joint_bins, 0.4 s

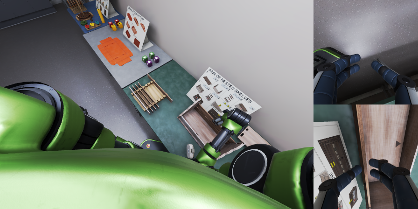R joints 27 -12 128 -4 -82 -161, 390 -361 136, 2 16 -99, -72 69 10, 14, tips 0 -16 145, 12 15 147, -12 15 147. L joints 77 -18 135 29 -80 132, 200 531 162, 1 19 -98, 89 45 10, 22, tips 0 20 145, 12 -19 147, -12 -19 147. Torso joints 678. Base. Camera 91 13 861, 41 9 -91, 21 -98 0

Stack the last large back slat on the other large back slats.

82 155 133 107 83 160 28 128 128 128 128 128 128 128 128 128 128 128 128 128 128 128 44 128 128 128 128 128 128 128 128 128 128 128 128 128
